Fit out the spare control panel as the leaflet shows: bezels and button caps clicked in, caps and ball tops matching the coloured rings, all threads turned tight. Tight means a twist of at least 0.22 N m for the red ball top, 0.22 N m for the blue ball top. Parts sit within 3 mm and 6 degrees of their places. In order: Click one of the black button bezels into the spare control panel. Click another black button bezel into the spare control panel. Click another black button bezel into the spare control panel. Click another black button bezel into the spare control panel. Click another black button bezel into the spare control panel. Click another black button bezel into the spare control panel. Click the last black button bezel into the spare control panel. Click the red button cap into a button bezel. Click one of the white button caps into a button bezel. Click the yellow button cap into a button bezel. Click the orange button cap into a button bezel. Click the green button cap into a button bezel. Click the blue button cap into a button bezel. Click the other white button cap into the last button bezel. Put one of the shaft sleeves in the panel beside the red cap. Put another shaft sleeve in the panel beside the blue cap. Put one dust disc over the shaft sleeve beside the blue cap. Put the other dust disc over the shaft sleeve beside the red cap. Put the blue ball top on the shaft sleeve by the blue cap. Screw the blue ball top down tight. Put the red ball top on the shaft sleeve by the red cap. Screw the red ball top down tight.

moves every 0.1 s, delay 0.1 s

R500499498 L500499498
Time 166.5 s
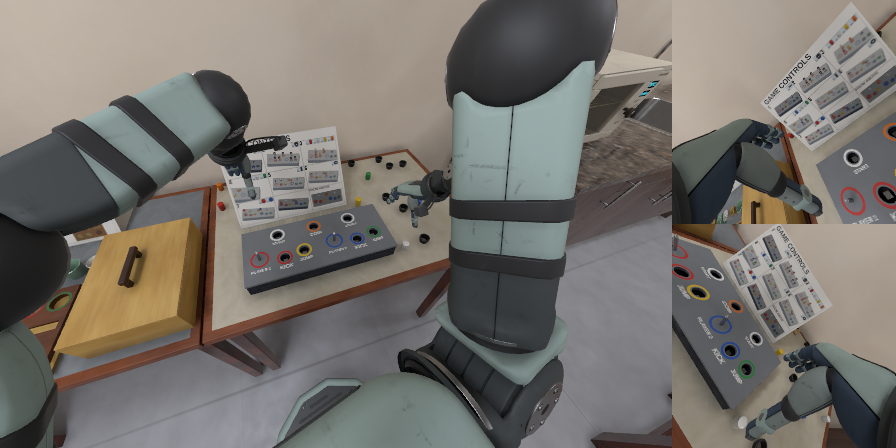C549 R543607355500600500451500587081t513490603i518589604m503590605r489590602e531511298 L447580352500600500550500413080t513510603i518411604m503411605r489410602e441529267 E470549

R500496499 L499497498
R500489499e499492501 L499490498e501492501
R499481499e499483501 L499481498e501484501
R499475498e499478500 L500475498e502479501
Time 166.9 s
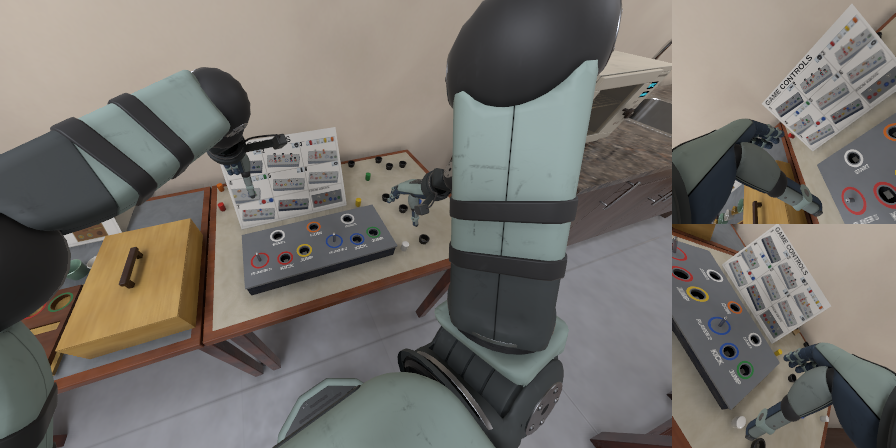C549 R543606355500600500451500587081t513490603i518589604m503590605r489590602e531510297 L447579352500600500550500413080t513510603i518411604m503411605r489410602e441529266 E470549

R500474498e499478499 L500474498e503479501
R500475498e500479500 L500476498e502480501
R500478498e500480502 L500479498e501481502
R499484498e500482505 L500484498e498482502
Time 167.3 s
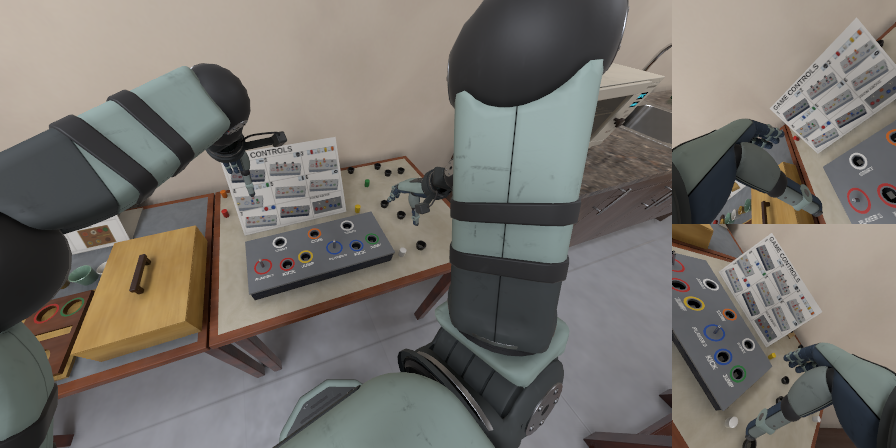C549 R543605355500600500451500587081t513490603i518589604m503590605r489590602e531511297 L447578352500600500550500413080t513510603i518411604m503411605r489410602e442529266 E470549

R499492499e501489506 L499491498e498489502
Re501497504
hold
hold
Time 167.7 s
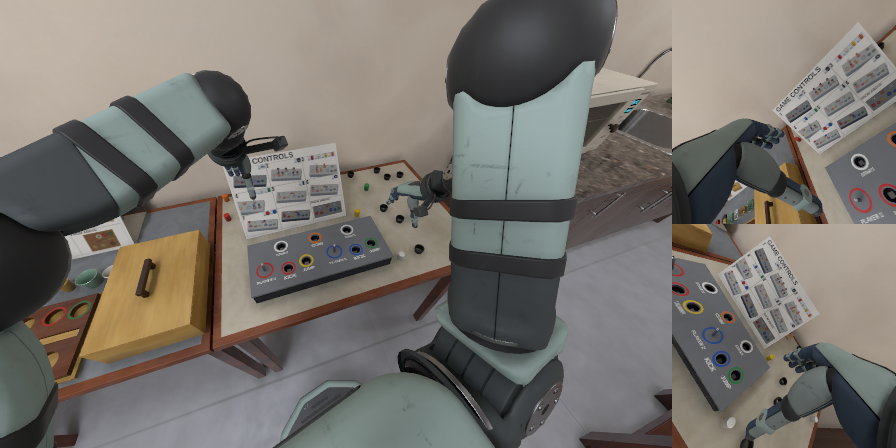C549 R543607355500600500451500587081t513490603i518589604m503590605r489590602e531511298 L447580352500600500550500413080t513510603i518411604m503411605r489410602e441529266 E470549

hold
hold
Rr500499500
Ri501500500m501500500r500485501
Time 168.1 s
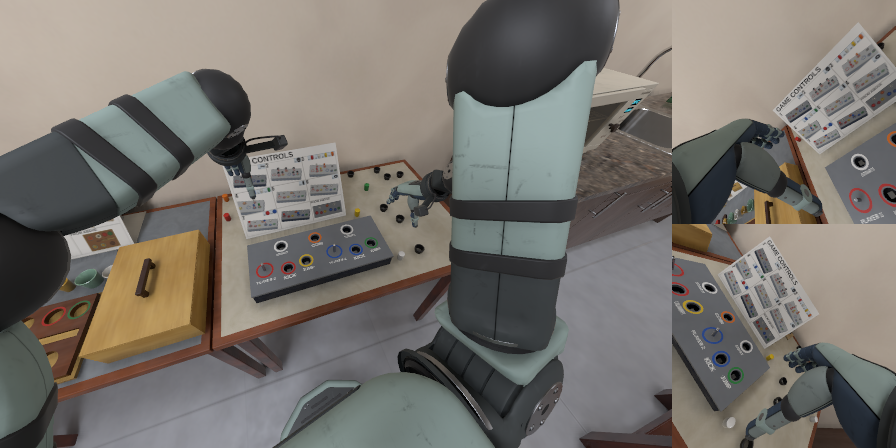C549 R543607355500600500451500587081t513490603i518589604m503590605r489590602e531511298 L447580352500600500550500413080t513510603i518411604m503411605r489410602e441529267 E470549

Ri502500500r501459492
Rm502500500r502447467
Rr502462457
Rr502484466
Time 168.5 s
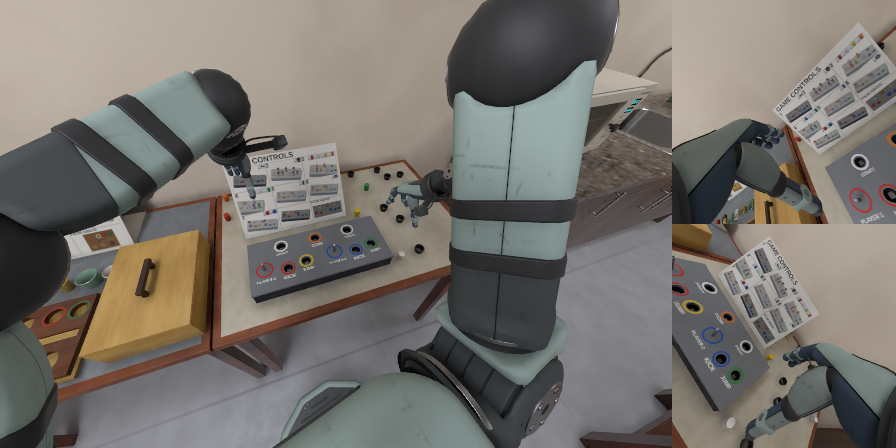C549 R543607355500600500451500587081t513490603i520589604m505590605r491535574e531511298 L447580352500600500550500413080t513510603i518411604m503411605r489410602e441529266 E470549

hold
Rr500499494
R500499499t500501500i500496501m500499500r500500495 L499499498
R503499505500502500500t500504501i500493501m500495500 L495493493
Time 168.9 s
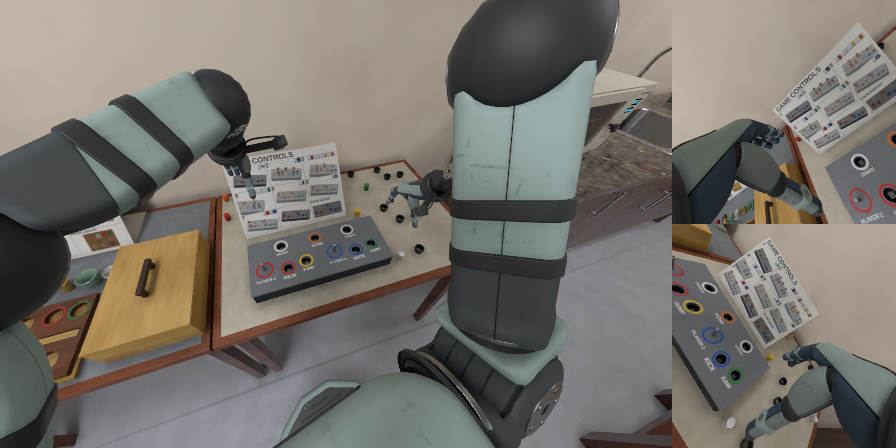C549 R543607355500600500451500587081t513490603i520588605m505589605r492533557e531511298 L447580352500600500550500413080t513510603i518411604m503411605r489410602e441529266 E470549

R506500513500504500500t500508501i500490501m500492500 L489485486
R510506522500507500500t500510501i500490500m500490500 L479482475
R512515529501509500500t500511500i500489500m500489500 L471484466e468478470
R513521531501509500500t500511500i500490500m500489500 L467488461
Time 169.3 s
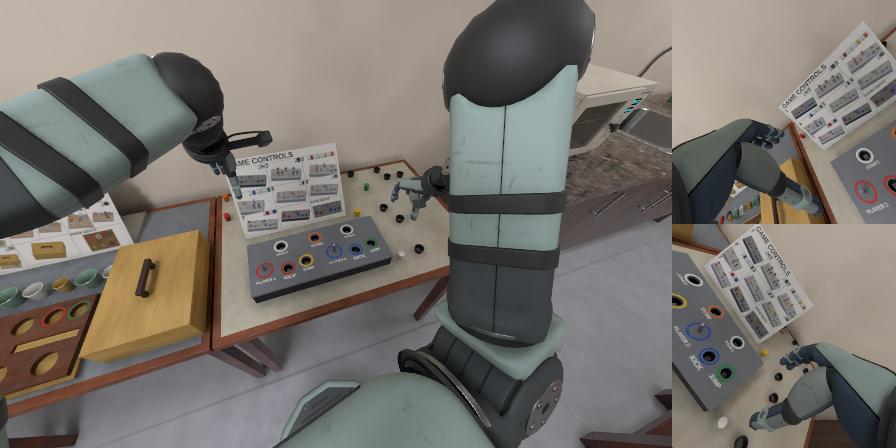C549 R547610364500600500459500591064t513500605i520575605m505579605r492533555e533515304 L439574343500600500550500413080t513510603i518411604m503411605r489410602e432522258 E470549

R514523531501509499500t500510500i500496500m500490500 L466491460500500500500
R514524531500510499500t500505500i500497500m500495500 L466493459
R512524530500510500500t500504500m500499500 L466495460
R512526529501510500500t501515498i500491499m500494499r500501499 L466496459
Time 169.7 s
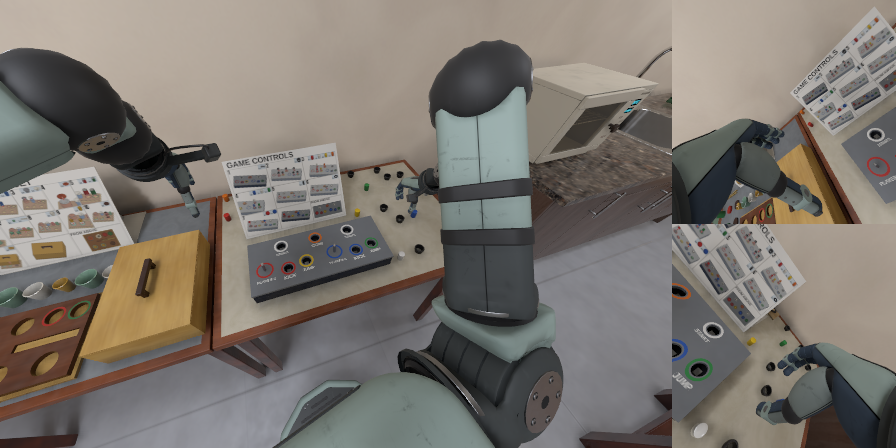C549 R552620376500600500471500596049t513509604i520570605m505570605r492533555e535522313 L427571328500600500550500413080t513510603i518411604m503411605r489410602e420518246 E470549

R512527528501510500500t500502500i500499500m500498500r500501500 L466497459
R512527527501510500500 L466498459
R512528526501509499500r500500501 L466499460e471509463
R512529526501509499500 L465500459e473512463
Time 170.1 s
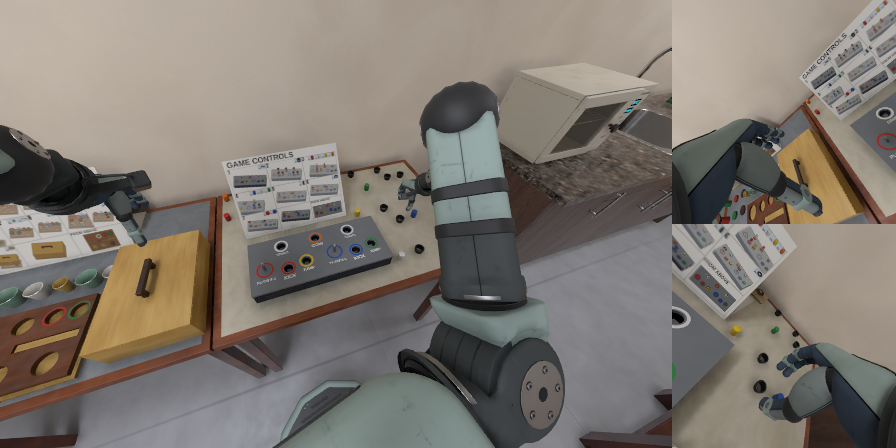C549 R558633390500600500486500599043t513512604i520568605m505568605r492534555e539536325 L411571310500600500550500413080t513510603i518411604m503411605r489410602e403519225 E470549

R511530526501510500500 L465501460e476514462
R510531524501510500500t500499500 L466502460e479516462
R510533523500510500500 L466503459e480519462
R509533521500509500500 L467504460e482521463
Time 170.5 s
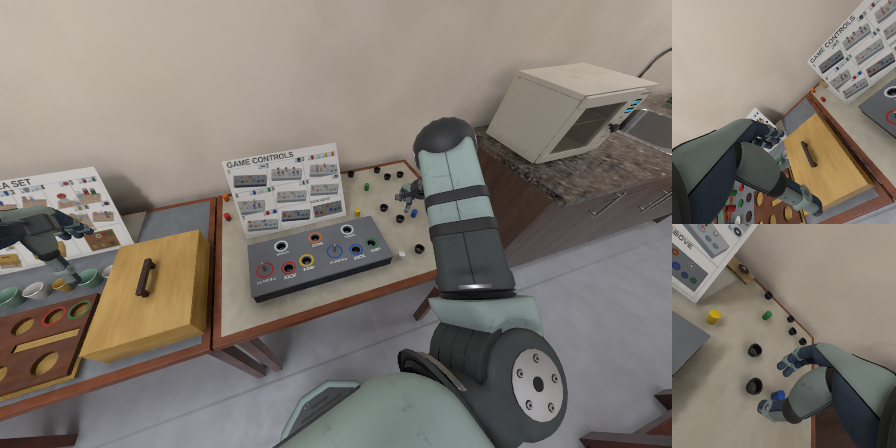C549 R563647401500600500500500600045t513511604i520568605m505568605r492534556e542550331 L397572293500600500549500413080t513510603i518411604m503411605r489410602e394526208 E470549

R509535519501509499500 L466506459e483525464
R507535515501509499500 L468509462
R505535512501509500500 L470512465
R503529508501507500500 L478514473
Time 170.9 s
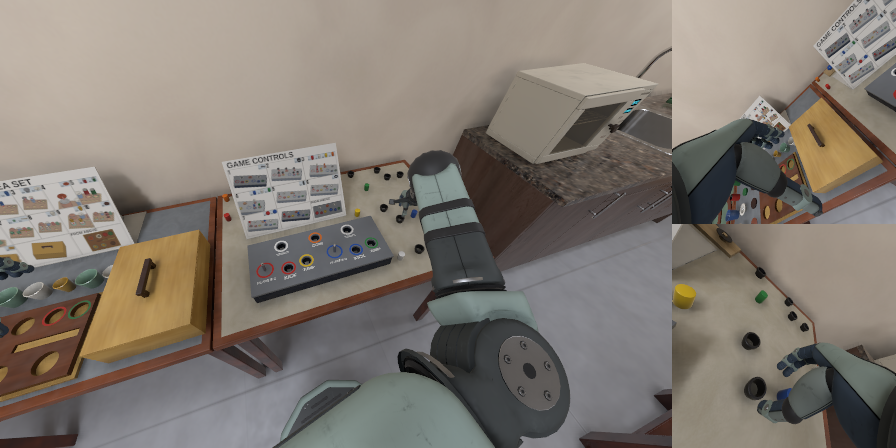C549 R566660408501600500512500599045t513511604i520568605m505568605r492534556e544563334 L385575280500600500549500413080t513510603i518411604m503411605r489410602e389534197 E470549

R502522503501505500500 L487515482500499501500
R501512501500503500500 L494510491
hold
hold
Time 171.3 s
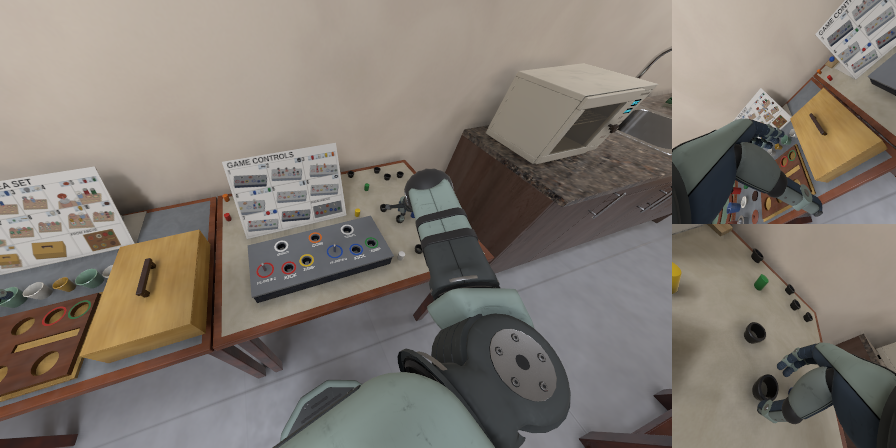C549 R567668410501600500518500598045t513511604i520568605m505568605r492534556e545574335 L380580274500600501550501413080t513510603i518411604m503411605r489410602e386543189 E470549

hold
hold
hold
R500498498 L501499498
hold
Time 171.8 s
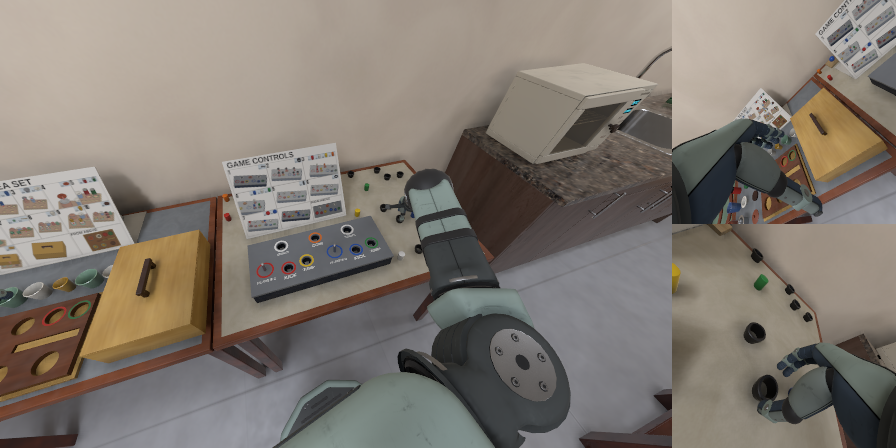C549 R567668410501600500518500598045t513511604i520568605m505568605r492534556e545573335 L380580274500600500550500413080t513510603i518411604m503411605r489410602e386543189 E470549

R500498498 L501499498
L500499498
hold
R500500499t500502500i500499500m500499500
R501504500t500505500i500495500m500495500
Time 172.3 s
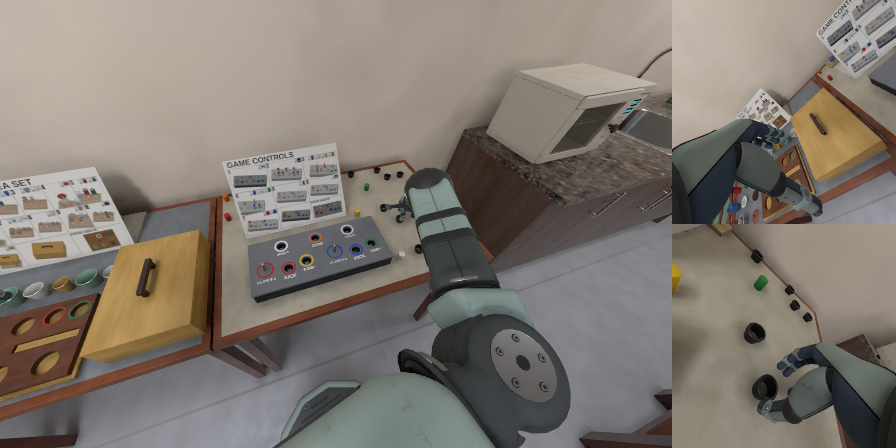C549 R567668410501600500518500598045t513511604i520568605m505568605r492534556e545573335 L380580273500600500550500413080t513510603i518411604m503411605r489410602e386543189 E470549

R502509500t500505500
R502510499t500505500i500495500m500495500
R501509499t500504500i500495500m500495500
Rt500504500i500495500m500495500
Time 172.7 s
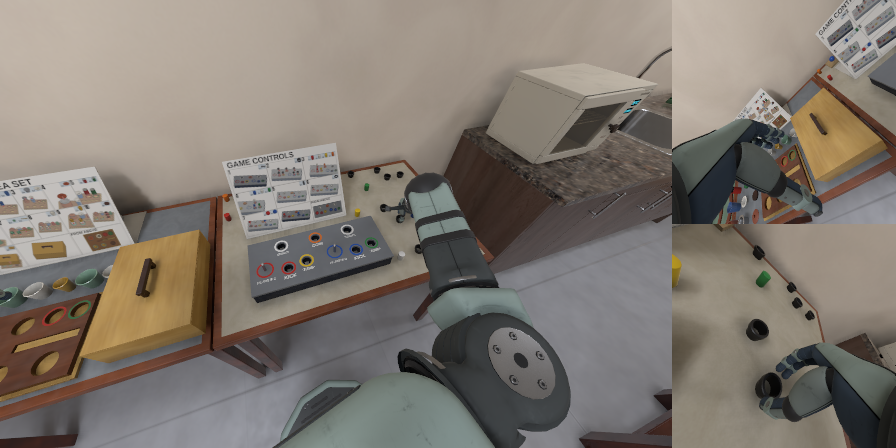C549 R567671410501600500518500598034t513516605i520563606m505562605r492534556e546577335 L380580273500600500550500413080t513510603i518411604m503411605r489410602e386543189 E470549

Rt500504500i500494500m500495500
Rt500501500i500499500m500499500
Rt500508499i500497499m500497499r500500499
R501500499t501516496i499494498m500494497r500500497
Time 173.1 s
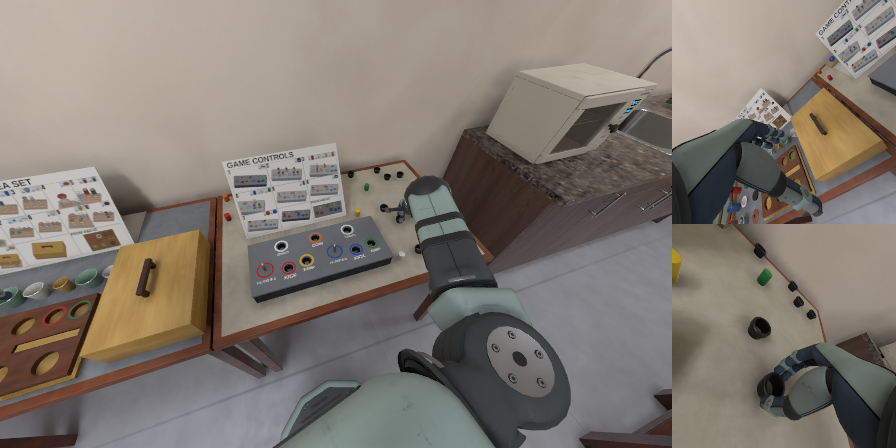C549 R567672410501600500518500598031t513516605i520559606m505560606r492534555e546577335 L380580273500600500550501413080t513510603i518411604m503411605r489410602e386543189 E470549

Rt502521494i499491497m500491496
hold
Rt501520495i499490498m499489497r500500498
R500498498r500500498
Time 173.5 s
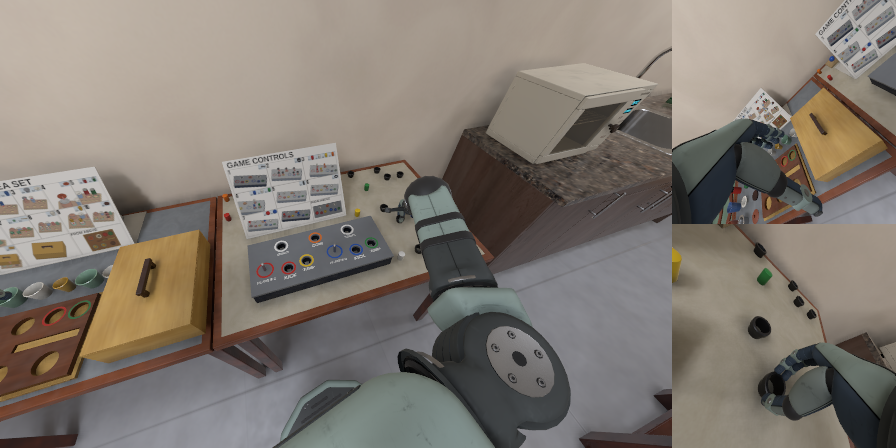C549 R567673410501600500518500598028t513519604i520559605m506560605r492534553e546578335 L380580273500600500550500413080t513510603i518411604m503411605r489410602e386543189 E470549

R498491496r500500498
R495482493
R486475484r500500498
R478473474
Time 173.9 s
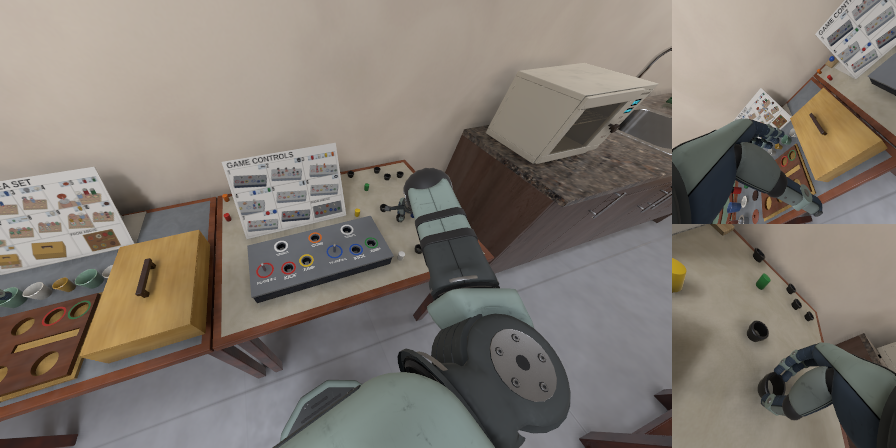C549 R564667406500600500518500598028t513518604i520558605m505559605r492534550e542569335 L380580273500600500550500413080t513510603i518411604m503411605r489410602e386543189 E470549

R473474468
R471477465t501520494r500501498e471463490
R470481464e468468487
R470485464e471473486
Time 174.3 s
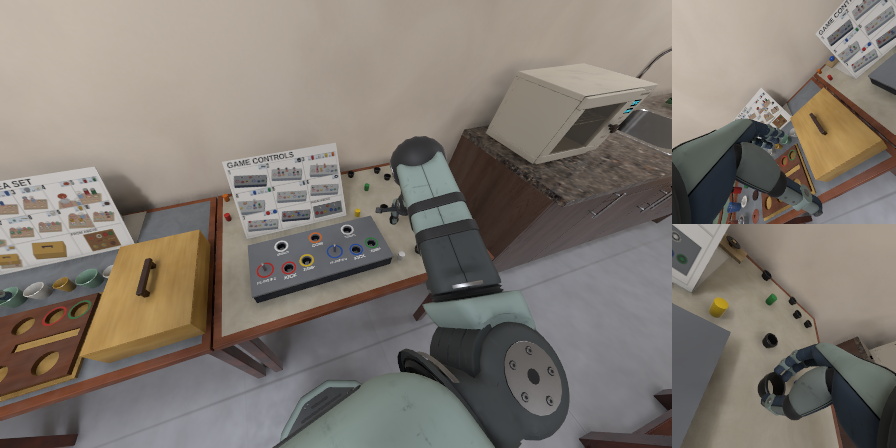C549 R552657393500600501518499598028t513519604i520558605m505559605r492535548e531552331 L380580273500600500550500413080t513510603i518411604m503411605r489410602e386543189 E470549

R469488464
R468490464r499501499
R468494465
R470498467
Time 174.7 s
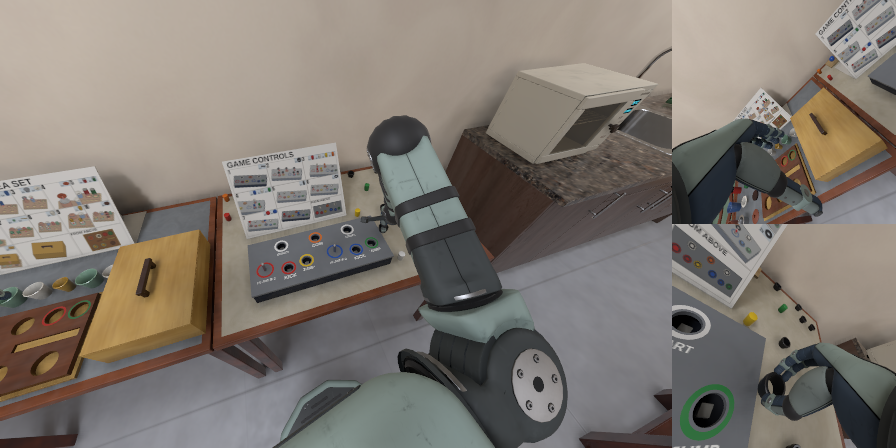C549 R539653378500600501518499598028t513519604i520558605m505559605r491536547e520543324 L380580273500600500550500413080t513510603i518411604m503411605r489410602e386543190 E470549

R477504475
R485508483
R493508491
hold
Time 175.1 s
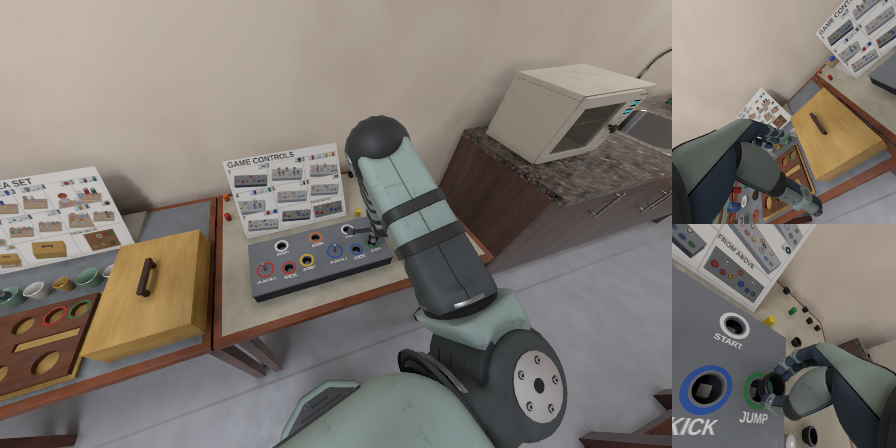C549 R531655371500600501518499598028t513519604i520558605m505559605r491536547e514542322 L380580274500600500550500413080t513510603i518411604m503411605r489410602e386543190 E470549

R502500500500500500500
R502499500
hold
hold
R501500500
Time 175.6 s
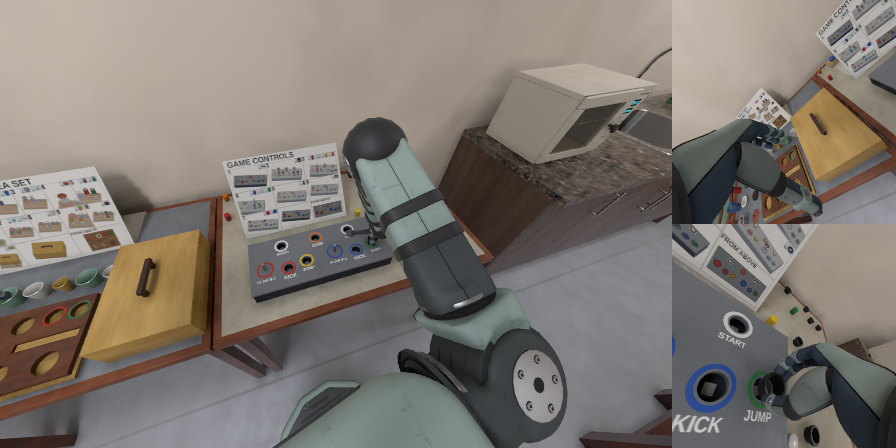C549 R531655371500600500518499598028t513519604i520558605m505559605r491536547e513543322 L380580273500600500550500413080t513510603i518411604m503411605r489410602e386543190 E470549

R502501500
Rt500520494i499490497m501490496
hold
hold
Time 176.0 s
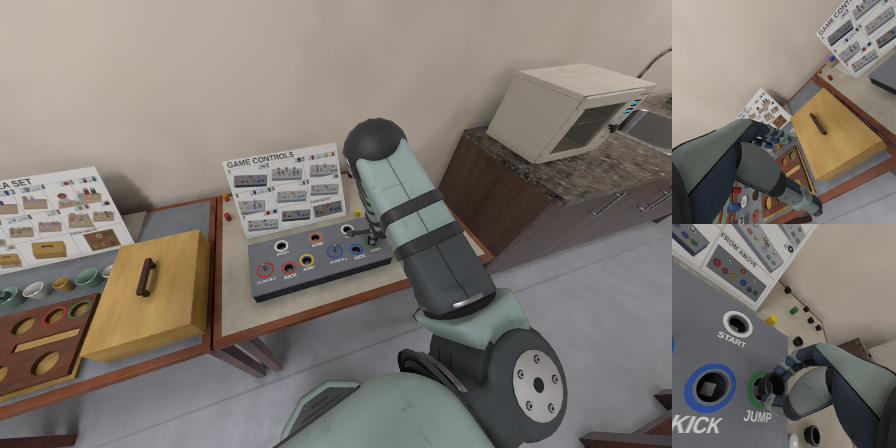C549 R531656371500600500518499598028t513518604i520558605m505559605r491536547e513543322 L380580273500600500550500413080t513510603i518411604m503411605r489410602e386543189 E470549

hold
R500501500
R500502501
R501504500
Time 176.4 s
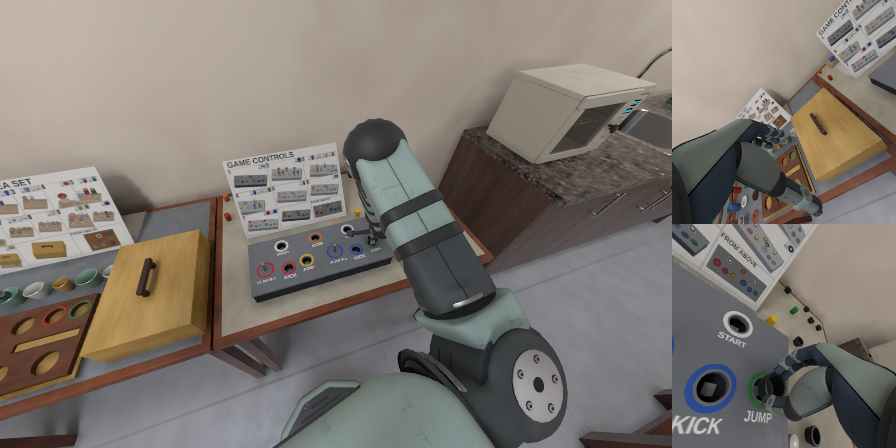C549 R531656371500600500518499598028t512518604i520558605m506560605r491536547e513544322 L380580273500600500550500413080t513510603i518411604m503411605r489410602e386543190 E470549

R501505500
R501506500
R501505500t503520495
R501505499
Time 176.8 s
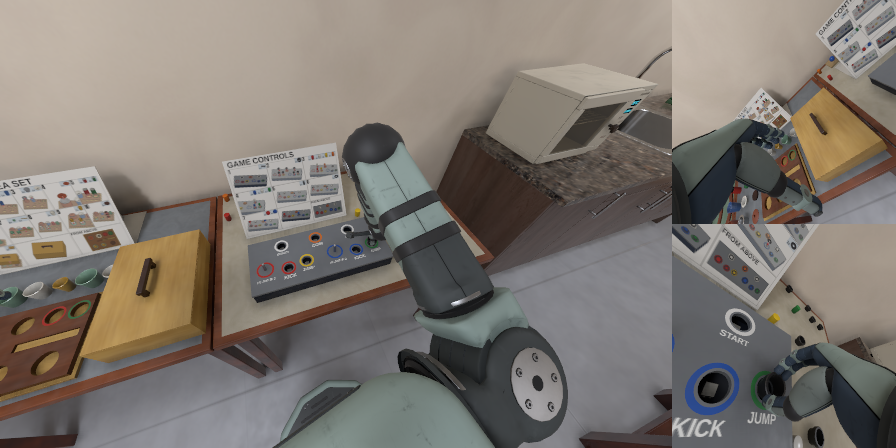C549 R531658371500600500518500598028t512518604i520558605m506560605r491536547e513546323 L380580273500600500550500413080t513510603i518411604m503411605r489410602e386543189 E470549

R501504499
hold
hold
hold
R501500499t501512498i499495499m499494499
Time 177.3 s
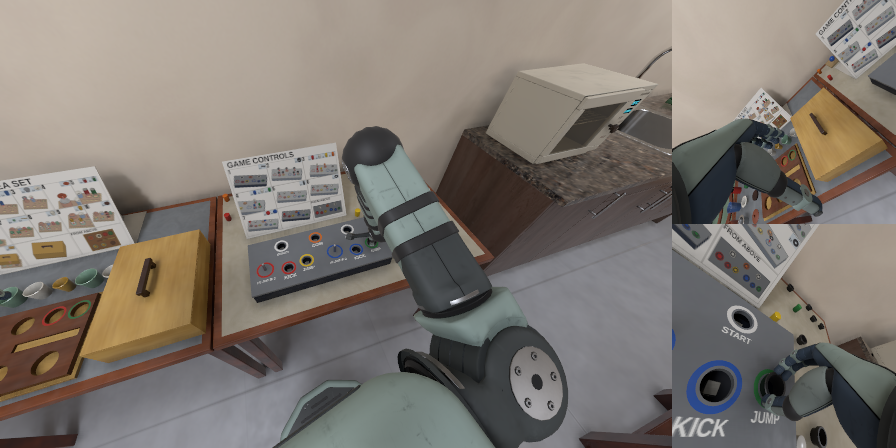C549 R531660371500600500518500598028t513518604i520558605m506559605r491536547e513547323 L380580273500600500550500413080t513510603i518411604m503411605r489410602e386543189 E470549

R501501499t500501500i500499500m500499500
R501500499t500499500i500501500m500501500
R501497499
R501494499i500501500m500501500
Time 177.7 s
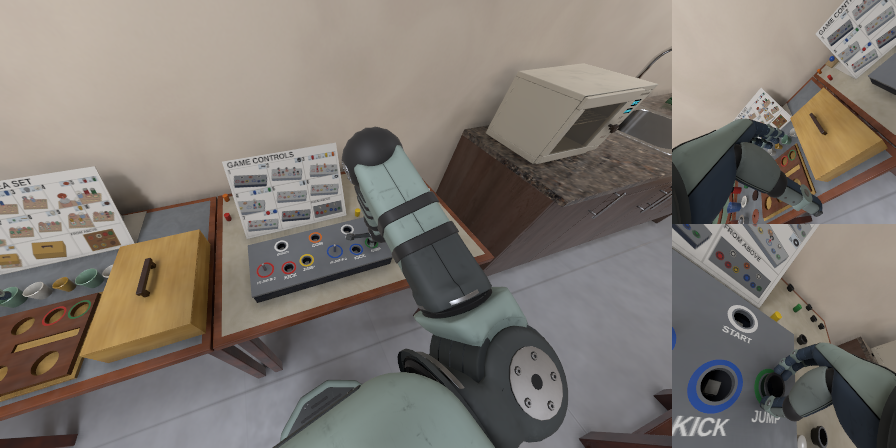C549 R531660371500600500518499598032t512516605i520559605m506561605r491536547e513547323 L380580273500600500550500413080t513510603i518411604m503411605r489410602e386543189 E470549

R501492499t500499500i500501500m500501500
Rt500496500i500505500m500505500
hold
Rm500503500r500499502
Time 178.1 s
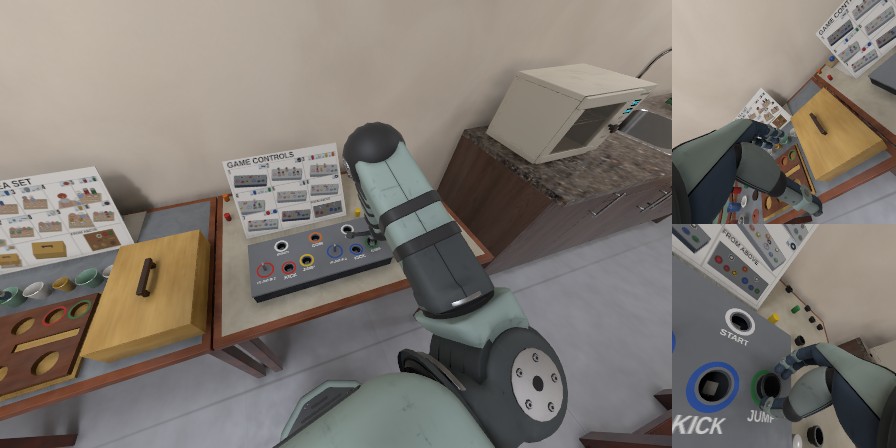C549 R531658371500600500518499598037t512514605i520562605m506563605r491536547e513545323 L380580273500600500550501413080t513510603i518411604m503411605r489410602e386543190 E470549

Rt501500500r500498505
Rt500504500i500498500m499498500r501498508
R501499499t500507500i500494500m499495500
R502498499t500510500i500491500m500492500
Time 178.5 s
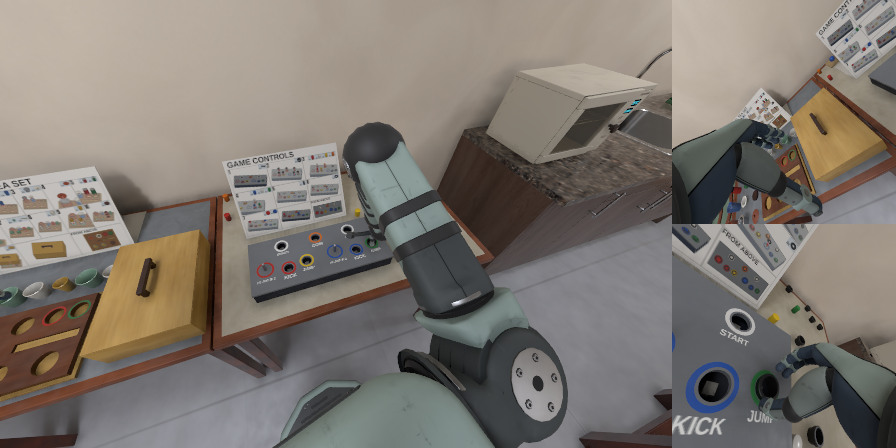C549 R531658371500600500518500598037t513514605i520563605m505564605r492534553e513545323 L380580273500600500550500413080t513510603i518411604m503411605r489410602e386543189 E470549

Rt500511500i500495500m500490500
R501499500t500504500i500495500m500495500
Rt500504500i500496500m500495500
R501500500t501508498i499495499m500496499
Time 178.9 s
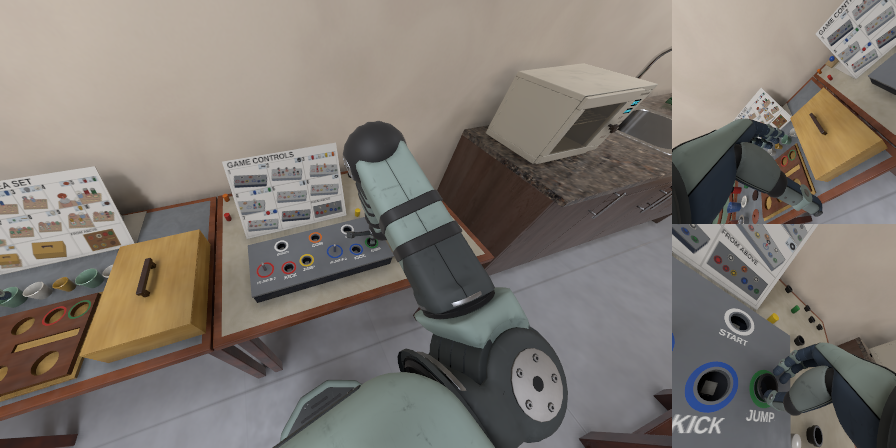C549 R531657371500600500518499598019t513524605i520555605m505555605r492534555e513545322 L380580273500600500550500413080t513510603i518411604m503411605r489410602e386543190 E470549

R501501499t500501500i500499500m500499500
Rt500503499i500498500m500498500
Rt501514495i499493498m500493497r500500499
R501500500t499499500i500499500m500500501r500500501
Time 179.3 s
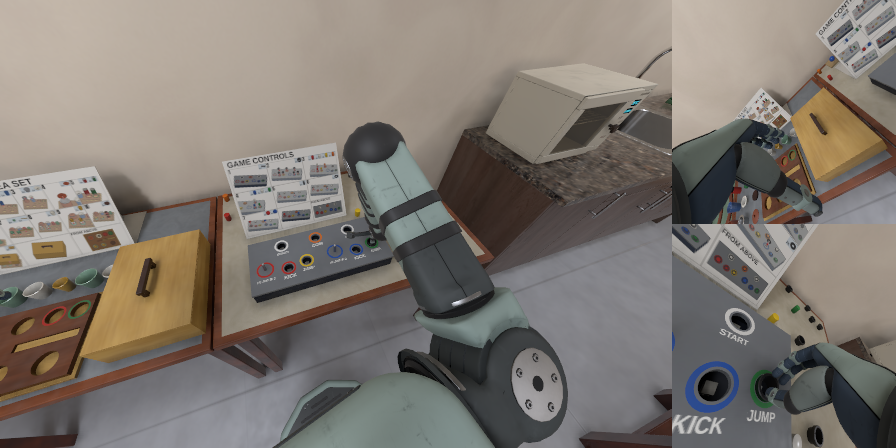C549 R531658371500600500518499598012t513528604i520552605m505552605r492534555e513545323 L380580273500600500550500413080t513510603i518411604m503411605r489410602e386543189 E470549

R501501500i500502501m500502501
hold
R501501499t500496501
R501502499
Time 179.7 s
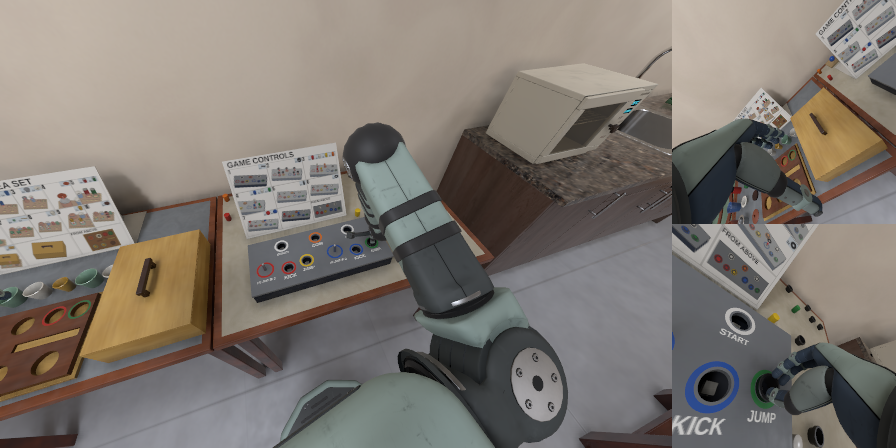C549 R531658371500600500518499598013t512527604i520552606m505553605r492534556e513545323 L380580273500600500550500413080t513510603i518411604m503411605r489410602e386543189 E470549

R501506499
R501509499
R501508499
Ri500501500
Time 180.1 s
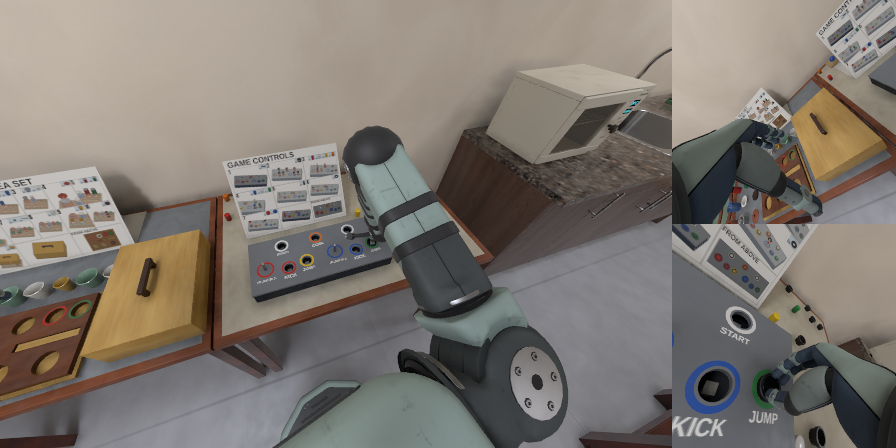C549 R531659372500600501518498598014t512526604i520552605m505553605r492534556e513547324 L380580274500600501550501413080t513510603i518411604m503411605r489410602e386543190 E470549

hold
hold
R502499499t501496501i501505500m500505500
R506493499t501491501i501510500m500509500
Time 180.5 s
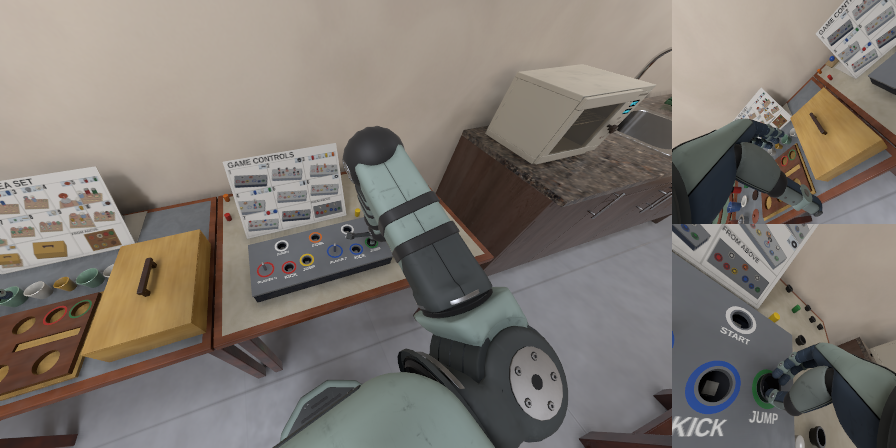C549 R531659372500600501518499598014t512526604i520552605m505553605r492534556e513547324 L380580274500600501550501413080t513510603i518411604m503411605r489410602e386543191 E470549

R525490500t500488501i500513500m500512500
R544492499t500489500i500511500m500511500
R555498499t500492500i500507500m500508500e535502514
R555505500m500504500e537510515
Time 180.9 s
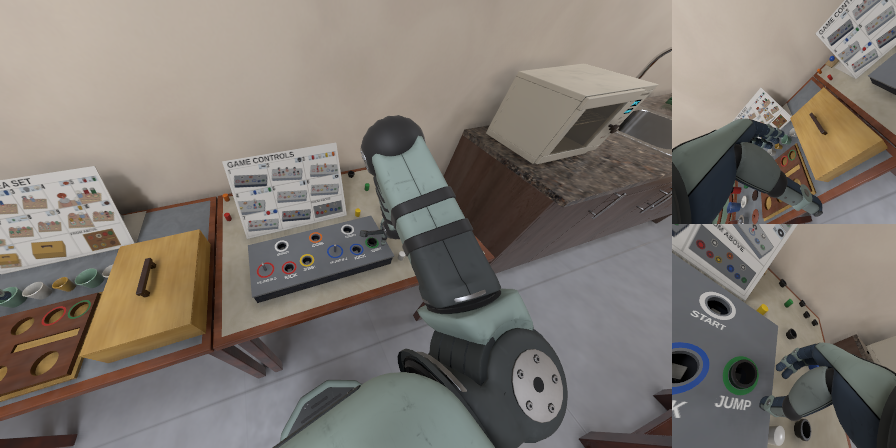C549 R546656371501600501518499598041t513513605i520567605m505567605r492534556e524544326 L380580273500600501550501413080t513510603i518411604m503411605r489410602e386543190 E470549

R555510501e538514514
R553512501e538519513
R549515500
R545518500
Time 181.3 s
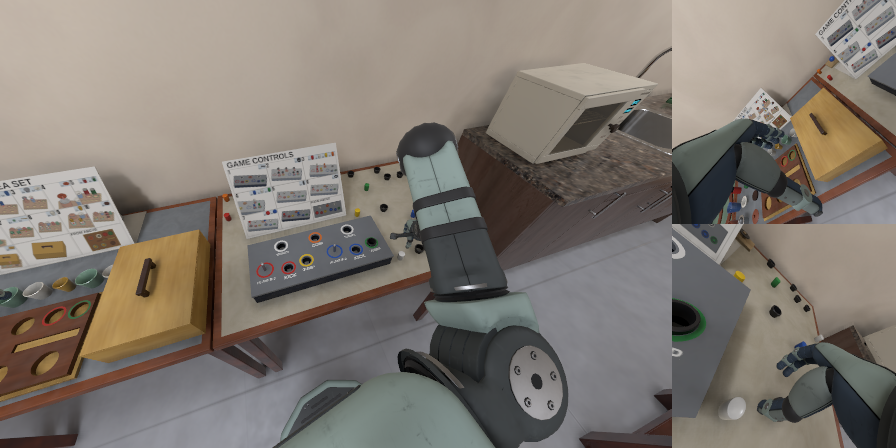C549 R568662371501600500518499598044t513511605i520568605m505568605r492534556e539552332 L380580274500600500550500413080t513510603i518411604m503411605r489410602e386543189 E470549

R533519499
R520517499
R508510500
hold
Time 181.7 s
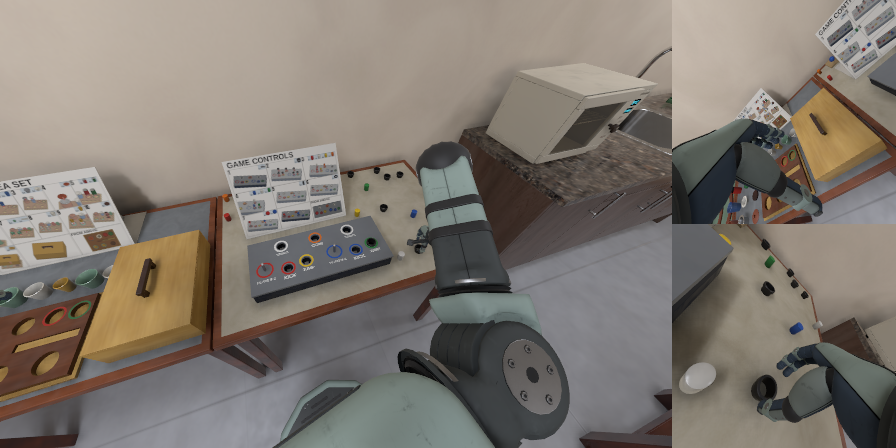C549 R578669371501600500518500598045t513511605i520568605m505568605r492534556e546558334 L380580273500600500550501413080t513510603i518411604m503411605r489410602e385543189 E470549

hold
hold
hold
hold
R501504499t500505499i500496500m500496500
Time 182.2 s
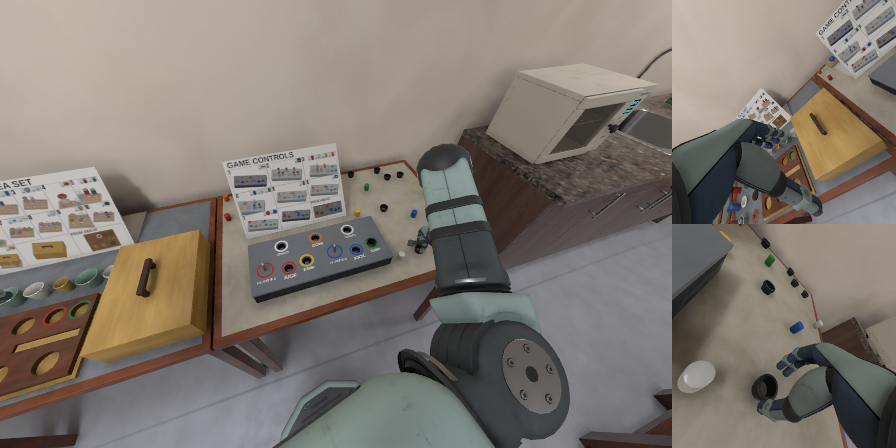C549 R578669372501600500518499598045t513511605i520568605m505568605r492534556e547559334 L380580274500600500550500413080t513510603i518411604m503411605r489410602e386543190 E470549

R501509499t500506499i500495500m500495500
R501510499i500495500m500495500
R501508500t500504500i500495500m500495500
Rt500503500i500495500m500495500
